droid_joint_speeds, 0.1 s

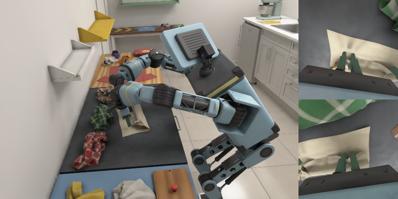R joints 147 15 -124 65 126 -86 28, 605 -153 836, -20 -4 -98, 19 -98 0, 14. L joints 146 0 -124 58 -44 81 -124, 587 15 833, -20 -4 -98, 19 -98 0, 14. Torso joints 266. Base. Camera 516 1195 1600, -4 -88 -46, -100 7 -4

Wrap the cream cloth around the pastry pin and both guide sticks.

[-0.02, 0.22, 0.24, 0.38, -0.46, 0.27, 0.31, 0.88, 0.16, 0.04, -0.08, 0.33, -0.22, -0.35, 0.19, 0.87, 0.005, 0.000, 0.000, 0.00]
